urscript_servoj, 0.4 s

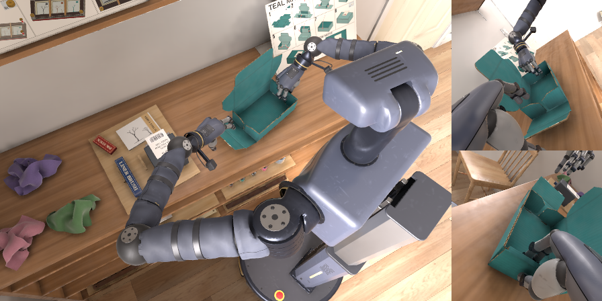R joints 24 67 -44 96 109 -60 -79, 420 -307 40, 2 7 -100, 9 99 8, 3, tips 14 37 123, 24 55 125, 5 56 124, -10 43 56, -22 42 51. L joints 72 50 -96 110 119 -29 -56, 431 40 140, 2 -36 -93, -5 93 -36, 83, tips 15 3 124, 24 -95 126, 6 -95 125, -10 -40 66, -22 -39 59. Torso joints 774. Base. Camera 20 421 1171, 32 -31 -90, -71 -70 -1
servoj([0.4222, 1.1709, -0.7723, 1.6759, 1.8952, -1.0549, -1.3804]) # right
rq_move(246) # right
set_thumb([0.014, 0.037, 0.123]) # right
set_index([0.024, 0.055, 0.125]) # right
set_middle([0.005, 0.056, 0.124]) # right
set_ring([-0.010, 0.043, 0.056]) # right
set_little([-0.022, 0.042, 0.051]) # right
servoj([1.2597, 0.8738, -1.6695, 1.9242, 2.0751, -0.4980, -0.9837]) # left
rq_move(34) # left
set_thumb([0.015, 0.003, 0.124]) # left
set_index([0.024, -0.095, 0.126]) # left
set_middle([0.006, -0.095, 0.125]) # left
set_ring([-0.010, -0.040, 0.066]) # left
set_little([-0.022, -0.039, 0.059]) # left
set_torso([0.774])
set_base([0.000, 0.000, 0.0000])

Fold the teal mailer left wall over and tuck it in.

servoj([0.4188, 1.1533, -0.7802, 1.6490, 1.8936, -1.0583, -1.3948]) # right
rq_move(255) # right
set_thumb([0.019, 0.061, 0.112]) # right
set_index([0.020, 0.042, 0.119]) # right
set_middle([0.005, 0.044, 0.118]) # right
set_ring([-0.011, 0.043, 0.056]) # right
servoj([1.1396, 0.9157, -1.6015, 1.8707, 2.2116, -0.5282, -1.2090]) # left
rq_move(119) # left
set_thumb([0.015, -0.013, 0.124]) # left
set_index([0.024, -0.082, 0.125]) # left
set_middle([0.006, -0.083, 0.125]) # left
set_ring([-0.010, -0.040, 0.065]) # left
set_little([-0.021, -0.039, 0.059]) # left
set_base([0.000, 0.000, -0.0003])
